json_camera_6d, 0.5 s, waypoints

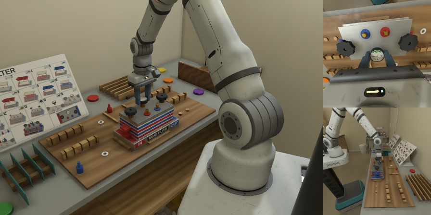R -77 -32 1141, -2 86 50, -71 34 -61, 41. Base. Camera 703, 1 -86 -50
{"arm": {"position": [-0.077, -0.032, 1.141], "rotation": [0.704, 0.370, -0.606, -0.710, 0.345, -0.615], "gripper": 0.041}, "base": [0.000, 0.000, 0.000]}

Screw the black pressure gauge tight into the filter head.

{"arm": {"position": [-0.077, -0.032, 1.141], "rotation": [0.728, 0.357, -0.585, -0.685, 0.357, -0.635], "gripper": 0.056}, "base": [0.000, 0.000, 0.000]}
